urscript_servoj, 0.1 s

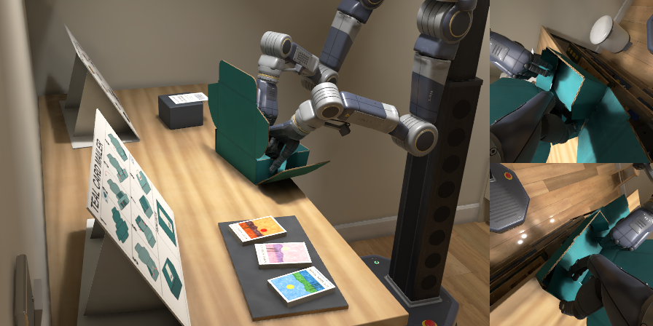R joints -10 30 -23 91 13 -97 -73, 482 -29 912, 43 -39 -81, -10 88 -47, 44, tips 14 16 125, 24 74 126, 6 76 125, -10 40 66, -21 39 59. L joints 10 11 -3 99 31 -84 -99, 491 172 877, 50 17 -85, -10 99 13, 0, tips 16 -43 124, 16 -55 125, 6 -45 63, -10 -43 56, -22 -41 51. Torso joints 630. Base. Camera 969 1482 1544, -27 -86 -43, -96 28 3
servoj([-0.1667, 0.5177, -0.3958, 1.5878, 0.2278, -1.6945, -1.2735]) # right
rq_move(138) # right
set_thumb([0.014, 0.016, 0.125]) # right
set_index([0.024, 0.074, 0.126]) # right
set_middle([0.006, 0.076, 0.125]) # right
set_ring([-0.010, 0.040, 0.066]) # right
set_little([-0.021, 0.039, 0.059]) # right
servoj([0.1797, 0.1954, -0.0607, 1.7356, 0.5493, -1.4614, -1.7269]) # left
rq_move(255) # left
set_thumb([0.016, -0.043, 0.124]) # left
set_index([0.016, -0.055, 0.125]) # left
set_middle([0.006, -0.045, 0.063]) # left
set_ring([-0.010, -0.043, 0.056]) # left
set_little([-0.022, -0.041, 0.051]) # left
set_torso([0.630])
set_base([0.000, 0.000, 0.0000])

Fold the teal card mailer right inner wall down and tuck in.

servoj([-0.1649, 0.4971, -0.3935, 1.5761, 0.2347, -1.6547, -1.2772]) # right
rq_move(166) # right
set_thumb([0.015, 0.019, 0.124]) # right
servoj([0.1784, 0.1963, -0.0626, 1.7026, 0.5453, -1.4550, -1.7349]) # left
set_thumb([0.019, -0.072, 0.108]) # left
set_index([0.022, -0.024, 0.109]) # left
set_ring([-0.010, -0.043, 0.055]) # left
set_little([-0.021, -0.041, 0.052]) # left
set_torso([0.629])
set_base([0.000, 0.000, 0.0003])
